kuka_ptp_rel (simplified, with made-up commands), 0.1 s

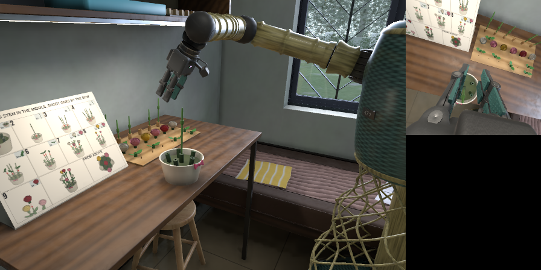R joints 107 31 83 97 -105 -95 100, 841 -100 293, 41 -29 -86, -58 -82 0, 30. Torso joints 612. Camera 839 855 493, -11 -93 -34, -99 11 2

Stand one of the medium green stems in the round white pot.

PTP_REL {A1 -1.03, A2 0.89, A3 -0.26, A4 -1.32, A5 -0.46, A6 1.20, A7 -1.80}
SET_torso({t1 1.7})
